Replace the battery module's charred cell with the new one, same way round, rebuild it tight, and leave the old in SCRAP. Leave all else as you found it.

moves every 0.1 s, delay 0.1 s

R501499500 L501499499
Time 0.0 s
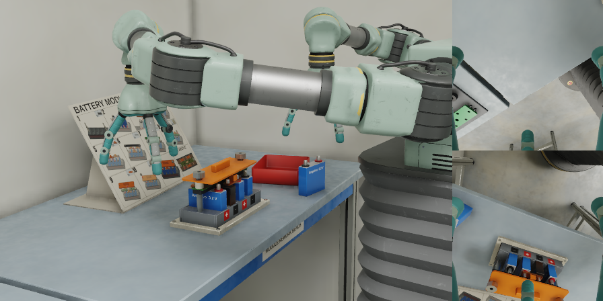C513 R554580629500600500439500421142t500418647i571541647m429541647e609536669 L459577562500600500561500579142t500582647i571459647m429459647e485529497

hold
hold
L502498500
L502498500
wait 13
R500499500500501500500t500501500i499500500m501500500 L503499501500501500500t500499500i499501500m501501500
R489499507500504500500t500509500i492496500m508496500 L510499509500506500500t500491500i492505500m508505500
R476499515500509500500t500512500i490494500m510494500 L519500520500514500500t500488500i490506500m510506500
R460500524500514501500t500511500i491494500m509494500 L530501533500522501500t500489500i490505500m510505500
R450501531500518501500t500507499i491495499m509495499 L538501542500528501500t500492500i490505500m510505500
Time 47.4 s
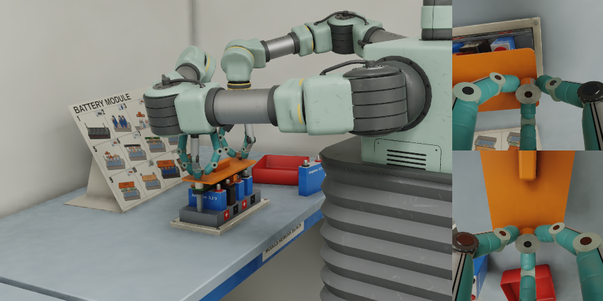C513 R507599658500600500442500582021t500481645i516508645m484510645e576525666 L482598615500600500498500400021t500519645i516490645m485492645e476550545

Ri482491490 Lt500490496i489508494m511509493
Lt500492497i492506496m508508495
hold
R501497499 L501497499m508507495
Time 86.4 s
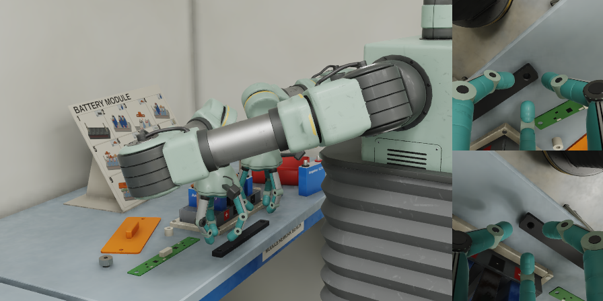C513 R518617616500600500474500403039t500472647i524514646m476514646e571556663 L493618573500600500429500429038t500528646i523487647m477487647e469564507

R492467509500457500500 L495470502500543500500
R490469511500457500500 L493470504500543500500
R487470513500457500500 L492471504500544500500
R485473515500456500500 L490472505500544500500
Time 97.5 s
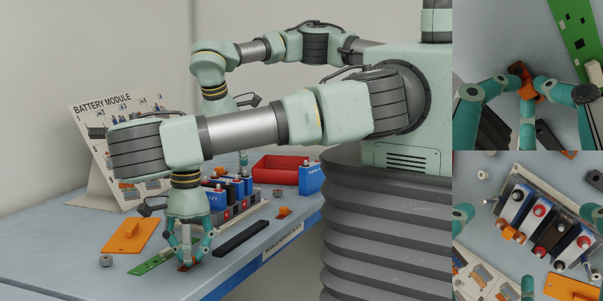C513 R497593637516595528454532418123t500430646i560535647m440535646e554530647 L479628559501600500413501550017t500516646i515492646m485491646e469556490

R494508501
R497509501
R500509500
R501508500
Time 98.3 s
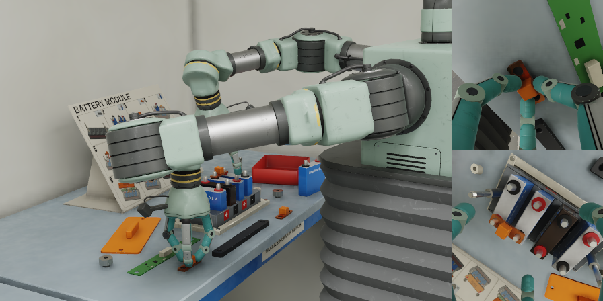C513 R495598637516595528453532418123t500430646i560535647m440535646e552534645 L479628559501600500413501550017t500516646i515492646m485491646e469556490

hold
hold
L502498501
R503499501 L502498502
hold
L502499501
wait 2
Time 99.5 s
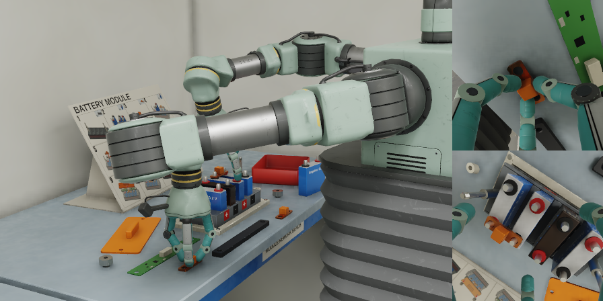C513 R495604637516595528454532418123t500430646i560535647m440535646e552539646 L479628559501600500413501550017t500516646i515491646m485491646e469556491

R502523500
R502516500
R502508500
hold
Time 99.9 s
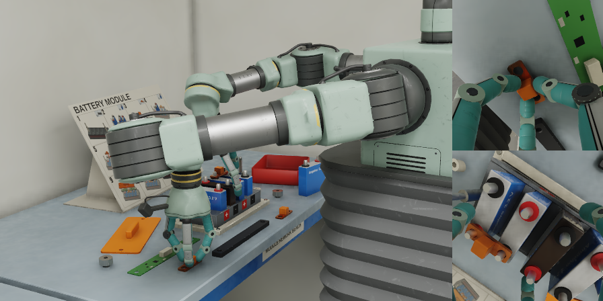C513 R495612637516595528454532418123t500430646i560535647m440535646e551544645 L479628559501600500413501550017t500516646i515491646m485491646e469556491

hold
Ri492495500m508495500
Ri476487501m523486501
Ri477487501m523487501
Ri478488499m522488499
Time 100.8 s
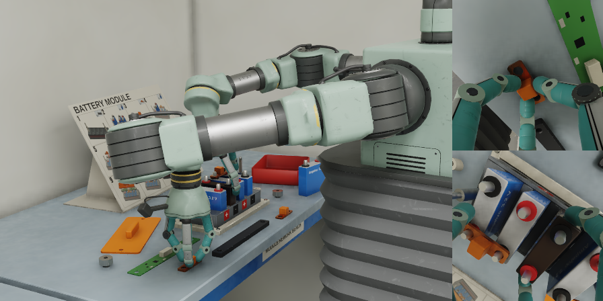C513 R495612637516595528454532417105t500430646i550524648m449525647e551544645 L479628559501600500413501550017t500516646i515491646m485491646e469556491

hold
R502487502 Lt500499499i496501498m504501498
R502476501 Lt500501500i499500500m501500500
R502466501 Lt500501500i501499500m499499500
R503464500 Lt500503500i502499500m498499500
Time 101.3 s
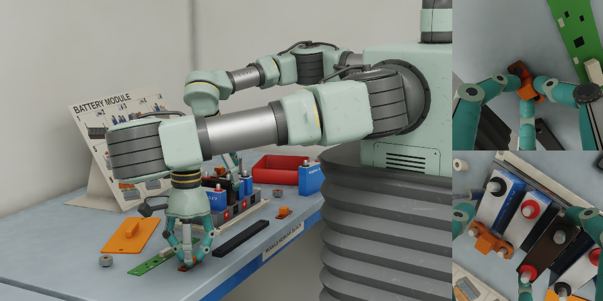C513 R495606637516595528453532418105t500430646i550524648m449524648e552540646 L479628559501600500413501550020t500517646i516491647m484491647e468556491

R503461500 Lt500504500i503498500m497498500
R503458502 L501497500t500507501i506496500m494497500
R505449506500499500500 L501491500t500506501i505497500
R508443512500498500500 L501484500
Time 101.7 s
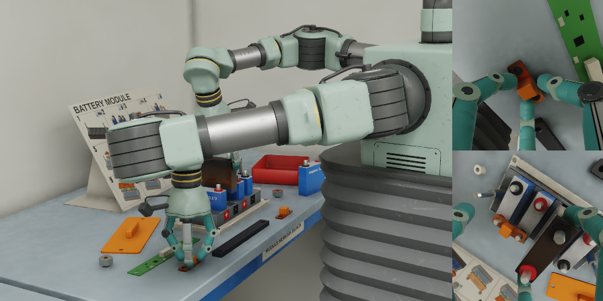C513 R496592638516595528454532417105t500430646i549523648m449524648e553530646 L479627559501600500413501550032t500523646i521488647m479488647e468556491

R514440522500497501500 L502478500t500502500
R519444532500496501500 L503475500
R525454543500496500500 L503476500t500501500
R528466551500496500500 L503479500
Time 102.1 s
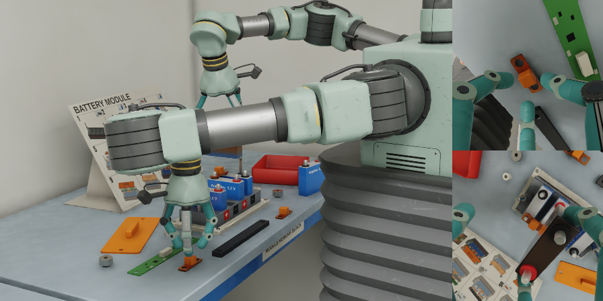C513 R501572648514595529457532416105t500430646i549523648m449524648e561516651 L479619559500600500413500550035t500525646i522487647m478487647e468551490

R531479556500496500500 L502486500
R532489558500496500500
R533498559500496500500
R533504559500496500500
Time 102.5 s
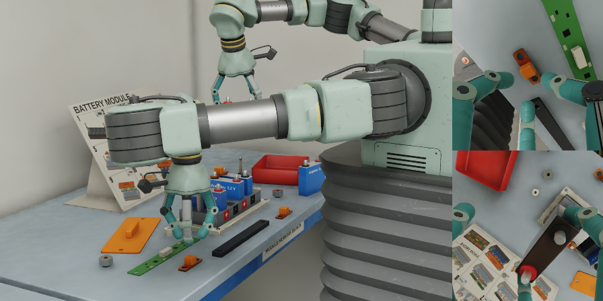C513 R513568672512595530462532413105t500430646i549523648m449524648e575512661 L479616559501600500413501550035t500526646i522487647m478487647e468550490

R533510559500496500500e532516527
R532514558500496500500e530519524
R532518557500496500500
R531520556500496500500
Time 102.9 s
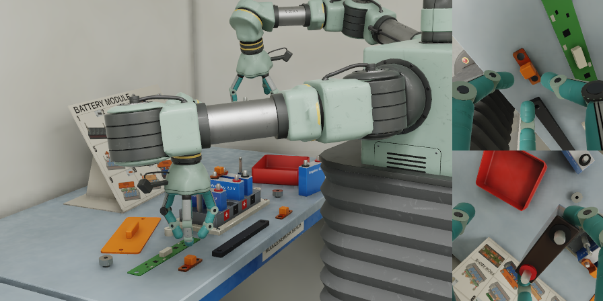C513 R525574693511595530467532411105t500430646i549523648m449523648e588518670 L480616559501600500413501550035t500526646i522487647m478487647e468550490

R530523554500496500500
R529526553500496500500
R529529552500497500500
R527531549500497500500
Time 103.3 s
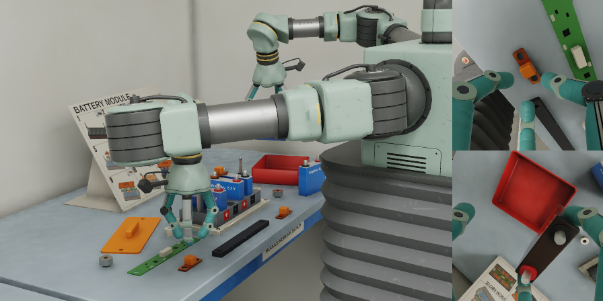C513 R533583711510595530471532410105t500430646i549523648m449523648e597525676 L480616559500600500413501550035t500526646i522487647m478487647e468550490

R523530541
R518528531
R511523518
R506517508
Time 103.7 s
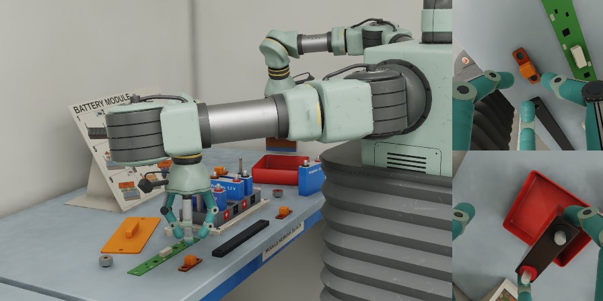C513 R541596724510595530472532409105t500430646i549523648m449523648e600533678 L480616560500600500413501550035t500526646i522487647m478487647e468550490

R502509500
hold
hold
hold
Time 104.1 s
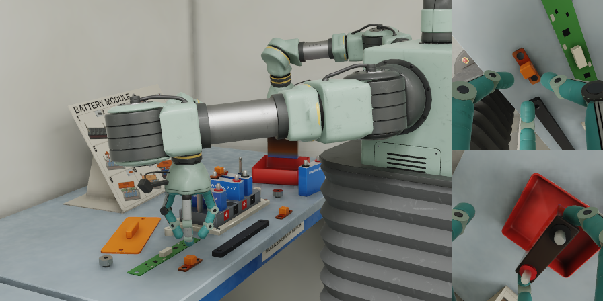C513 R541598724510595531472532409105t500430646i549523648m449523648e601535679 L480616559500600500413501550035t500526646i522487647m478487647e468550490

hold
hold
hold
R500497497 L500499498
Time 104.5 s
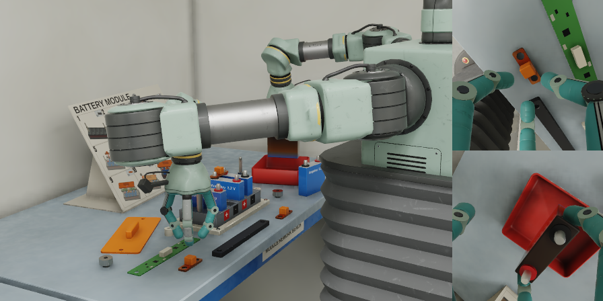C513 R541598724510595531472532409105t500430646i549523648m449523648e601535679 L480616559500600500413501550035t500526646i522487647m478487647e468550490

hold
hold
hold
hold
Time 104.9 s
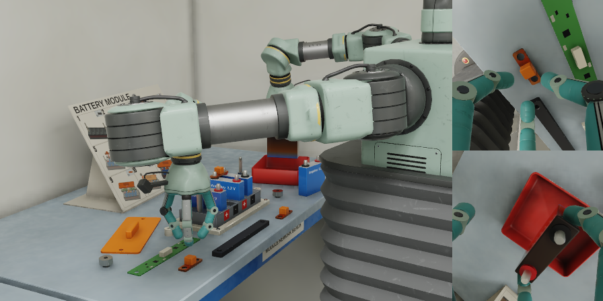C513 R541598724510595531472532410105t500430646i549523648m449523648e601535679 L479616559500600500413501550035t500526646i522487647m478487647e468550490

R498505497
R496513496
R496521496
R498523498
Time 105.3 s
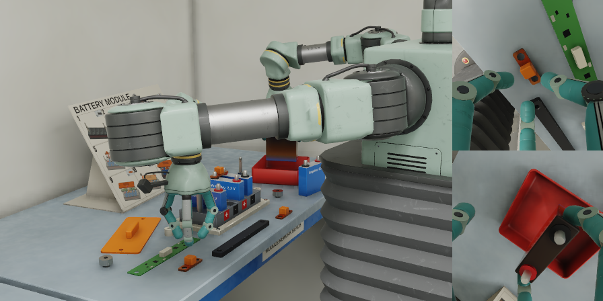C513 R539602723510595531472532409105t500430646i549523648m449523648e599537678 L479616559500600500413501550035t500526646i522487647m478487647e468550490

R501521499
R501518499
R501513498
R501510498
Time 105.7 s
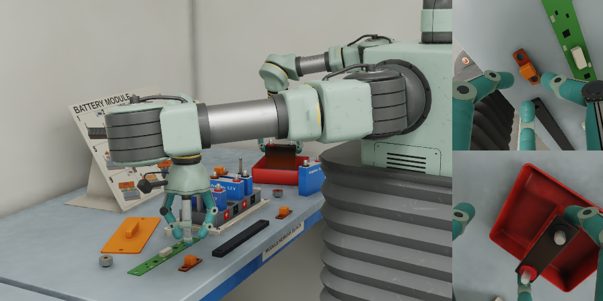C513 R539610724510595531472532409105t500430646i549523648m449523648e598542678 L479616559500600500413501550035t500526646i522487647m478487647e468550490

R501504498
R501500498499500501500
R501498498
hold
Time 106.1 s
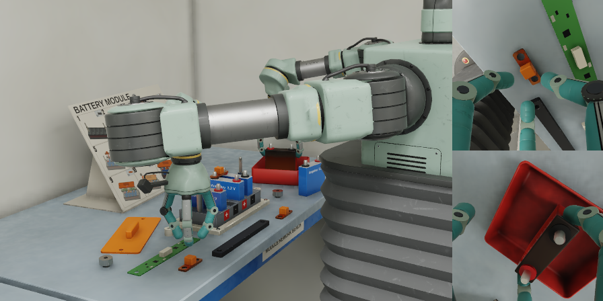C513 R539612723509595530472531409104t500430646i550522648m449523648e598543678 L479616559500600500413501550035t500526646i522487647m478487647e468550490

hold
Ri512507500m487507500
Ri516510498m484510498
Ri520512496m480512496
R501500499501500500500i513510497m487509497
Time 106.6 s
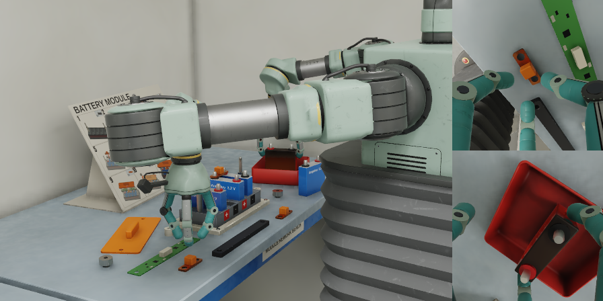C513 R539612723509595530472531409126t500430646i563531647m435532646e598543678 L479616559500600500413501550035t500526646i522487647m478487647e468550490

Ri502505500m499504500
Ri496502501m505501501
Ri495500501m506500501
Rm504500501
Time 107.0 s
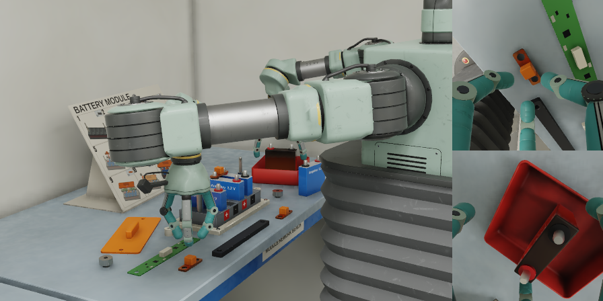C513 R539612723509595531472532409131t500430646i565536646m434536646e598543678 L479616559500600500413501550035t500526646i522487647m478487647e468550490

Ri498500500
hold
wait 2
R501492499i498499500m503499500
R501486499t500504501i493496501m507497501
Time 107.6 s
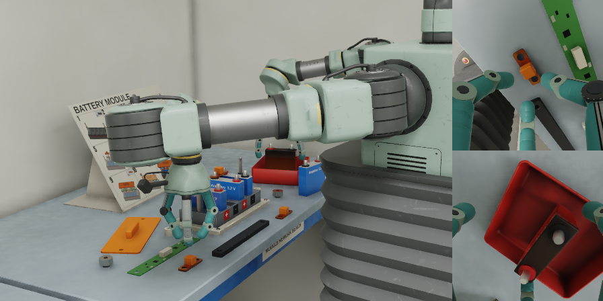C513 R539612723509595531472532409127t500430646i562536647m437536647e599543679 L479616559500600500413501550035t500526646i522487647m478487647e468550490

R501481499t500500501i498499500m502499500
R502481498500499499500t500505501i493496501m506496501
R503477495499495500500t500498499i502501499m498501499
R505474489499490500500t500498499
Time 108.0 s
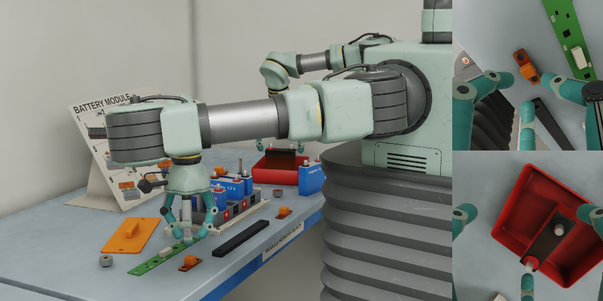C513 R539604723508595530475532408119t500432647i558533647m442533647e599539679 L479616559501600500413501550035t500526646i522487647m478487647e468550490

R508472479498479500500m497502499
R511474468498469500500i502501500
R514477460497462500500
R516481456497460500500
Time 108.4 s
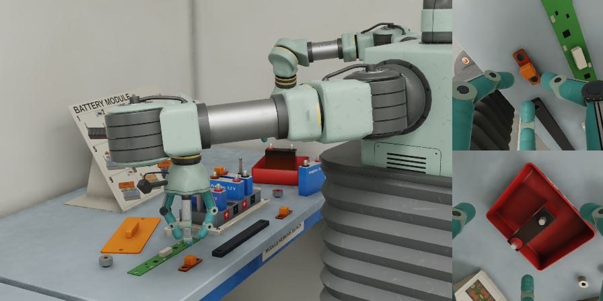C513 R543595711497596529511530405124t500430646i561535646m440535646e612533681 L479616559500600500413501550035t500526646i522487647m478487647e468550490

R516486454497459499500
R516491453497459499500
R515496452497459499500
R515500454497461498500
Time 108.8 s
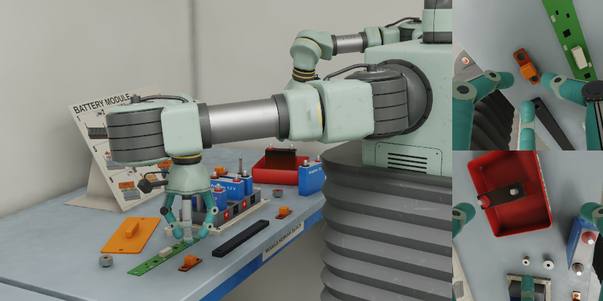C513 R547593696486596523552527419124t500430646i561535646m440535646e626532682 L479616559500600500413501550035t500526646i522487647m478487647e468550490

R512507460498470499500
R510512469498482499500
R506516480499492500500
R503515491
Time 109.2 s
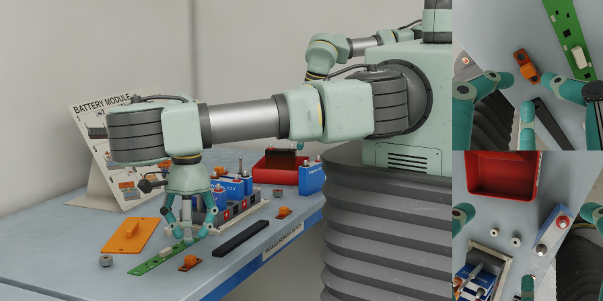C513 R550596684481597516573525437124t500430646i561535646m440535646e632534682 L479616559500600500413501550035t500526646i522487647m478487647e468550490

R501511497
hold
hold
R501498499
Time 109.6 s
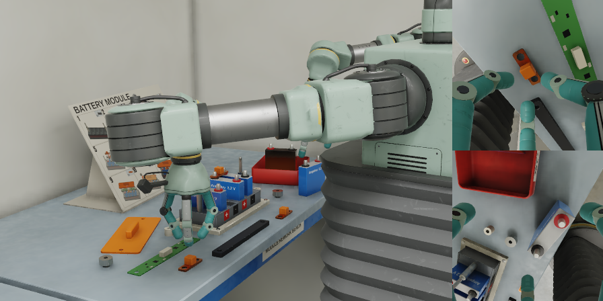C513 R551600684481597516574525437124t500430646i561535646m440535646e632535682 L479616559500600500413501550035t500526646i522487647m478487647e468550490

hold
R501500499
R500510499
R499521499
R499528499
R499528499
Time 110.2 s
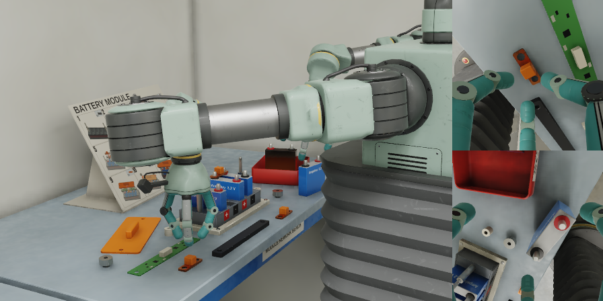C513 R550604684481597516574525437124t500430646i561535646m440535646e631538682 L479616559500600500413501550035t500526646i522487647m478487647e468550490

R500522499500501500500e494509501
R501516499e493504500
R501508499500500500500e494500500
Re496502500
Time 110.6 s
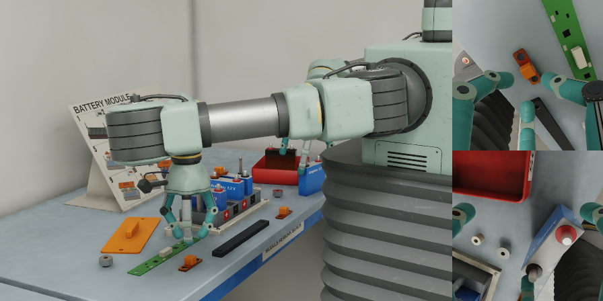C513 R550613684481597516573525436124t500430646i561535646m440535646e630540682 L479616559500600500413501550035t500526646i522487647m478487647e468550490

hold
hold
hold
hold
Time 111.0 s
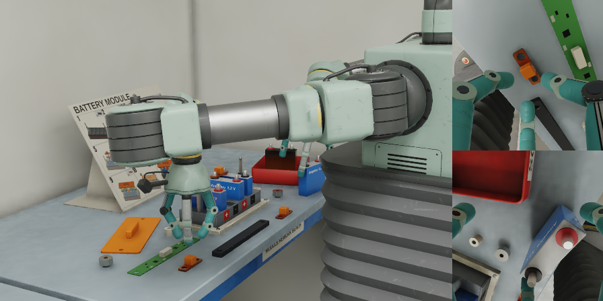C513 R550613684481597516573525437124t500430646i561535646m440535646e630541682 L479616559500600500413501550035t500526646i522487647m478487647e468550490

hold
hold
R501499500
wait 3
Ri491495500m509495500
Ri476487502m523487502
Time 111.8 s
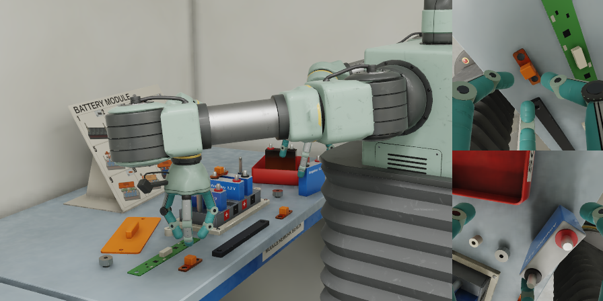C513 R550613684481597516573525437121t500430646i559534647m442534647e630541682 L479616559500600500413501550035t500526646i522487647m478487647e468550490

Ri477487501m523487501
Ri478487499m523487499
Ri475490498m525490498
Ri475493498m525493498
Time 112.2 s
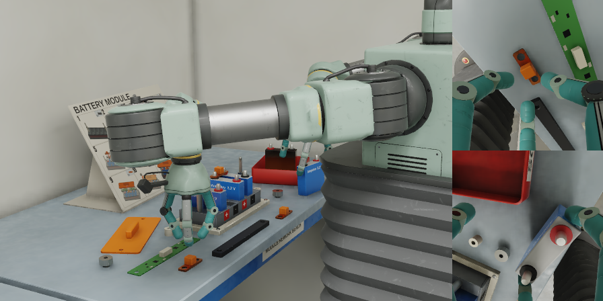C513 R550613684481597516573524437104t500430646i550522648m450523648e630541682 L479616559500600500413501550035t500526646i522487647m478487647e468550490

Ri476496498m524496498
hold
hold
R500492499
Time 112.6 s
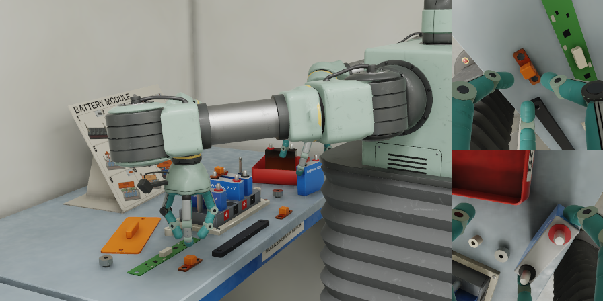C513 R550613684481597516573524437104t500430646i550522648m449523648e630541682 L479616559500600500413501550035t500526646i522487647m478487647e468550490

R500486499
R498475497
R495467493500497500500
R486456484500486500500
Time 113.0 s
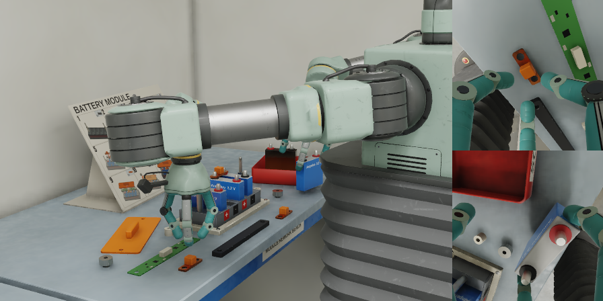C513 R549605683481597516575525438104t500430646i550522648m450523648e630538682 L479616559500600500413501550035t500526646i522487647m478487647e468550490

R477452476500474499500
R468452468500466500500
R463458465500463499500
R459464461500462500500
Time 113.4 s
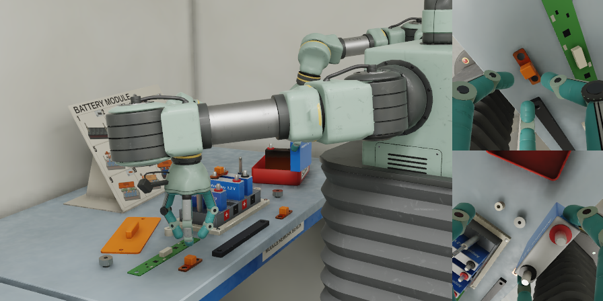C513 R539591674477597508592525468104t500430646i550522648m450523648e622530681 L479616559500600500413501550035t500526646i522487647m478487647e468550490

R457469460500462500500
R456473458500462500500
R455477457500462500500
R455481456500462500500
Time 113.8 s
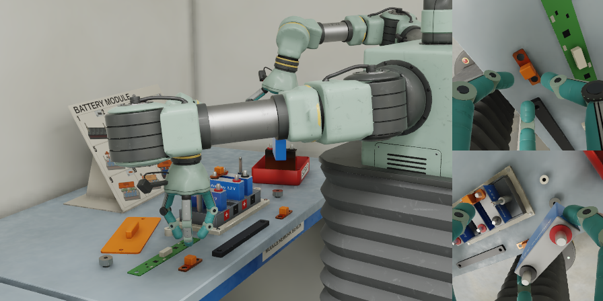C513 R520581657476597495595524520104t500430646i550522648m450523648e605524678 L479616559500600500413501550035t500526646i522487647m478487647e468550490

R454486455500462500500
R453492455500462500500
R453498455500462500500
R454507456500463500500
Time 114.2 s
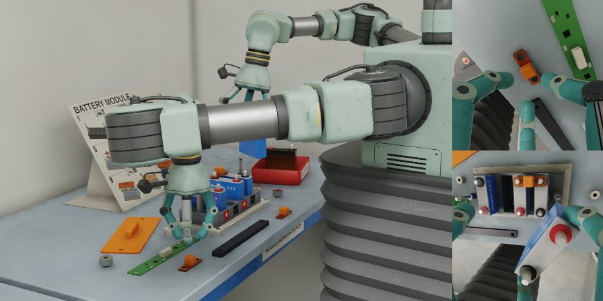C513 R505579643481597486579524557104t500430646i550522648m450523648e585522670 L479616559500600500413501550035t500526646i522487647m478487647e468550490

R457516459500464500500
R464529465500470501500
R473538474500478501500
R485538485500488501500
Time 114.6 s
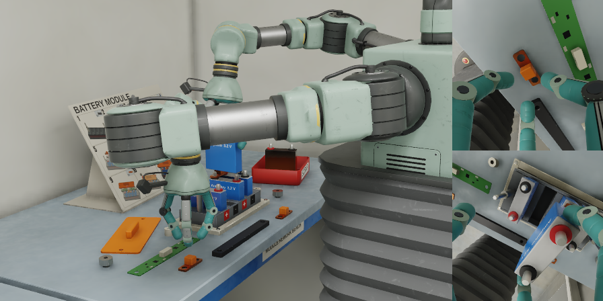C513 R490591628488597479550524583104t500430646i550522648m450523648e567528660 L479616559501600500413501550035t500526646i522487647m478487647e468550490

R494532494
R500523499
R502517499
R502509499
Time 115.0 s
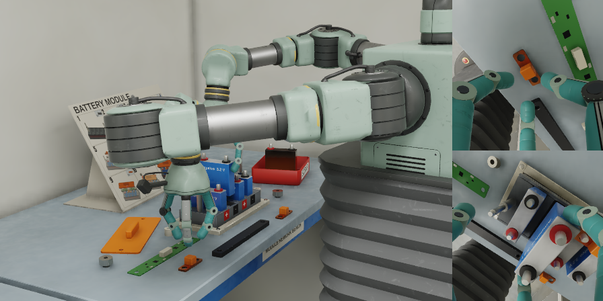C513 R489600628488597479548524584104t500430646i550522648m450523648e564534659 L479616559500600500413501550035t500526646i522487647m478487647e468550490

hold
hold
hold
hold
hold
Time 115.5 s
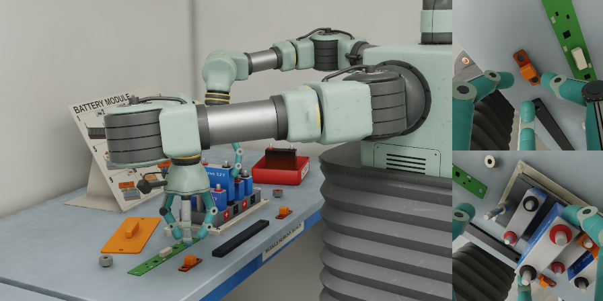C513 R489601627488597479548524584104t500430646i550522648m450523648e564535659 L479616559501600500413501550035t500526646i522487647m478487647e468550490

hold
R503497501
hold
hold
hold
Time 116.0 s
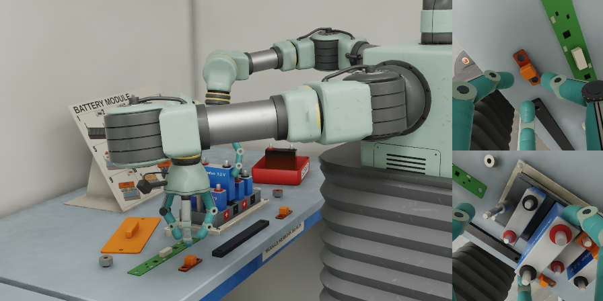C513 R489601628488597479548524584104t500430646i550522648m450523648e564535659 L479616559501600500413501550035t500526646i522487647m478487647e468550490

hold
hold
R503498500
R503500499
R503503499
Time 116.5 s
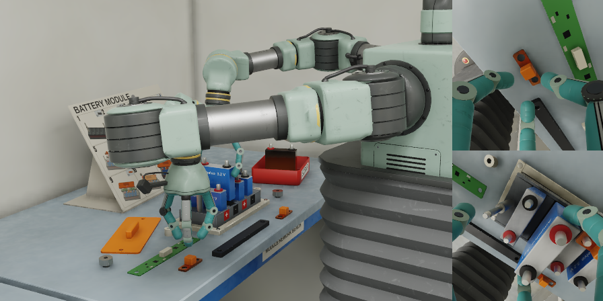C513 R489601628488597479548524584104t500430646i550522648m450523648e564535659 L479616559501600500413501550035t500526646i522487647m478487647e468550490

R502504500
R502504500
R502504500
R502504500
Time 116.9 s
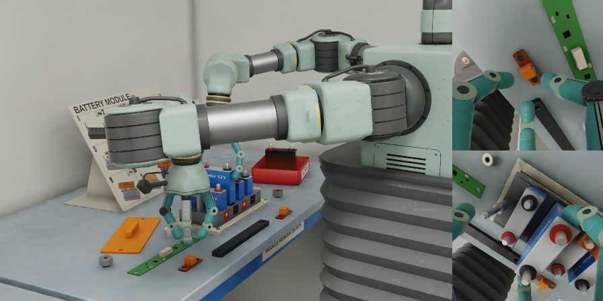C513 R489603628488597479548524584104t500430646i550522648m450523648e564537659 L479616559501600500413501550035t500526646i522487647m478487647e468550490

R502504500
R502503500
R502503500
R502503500
